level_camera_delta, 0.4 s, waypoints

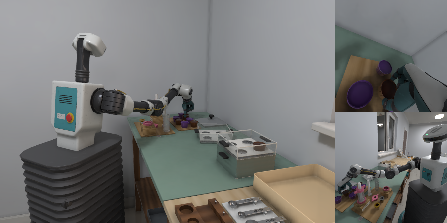R 127 470 1717, 0 100 0, 21 0 98, 30, tips 15 15 124, 15 77 125, 6 44 72, -10 40 64, -21 39 57. Base. Camera 521, 0 25 97, 100 1 0

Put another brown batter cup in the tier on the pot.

R526441451500501500485t501510499i501491499m500500496r500500496l501501497 B500500500
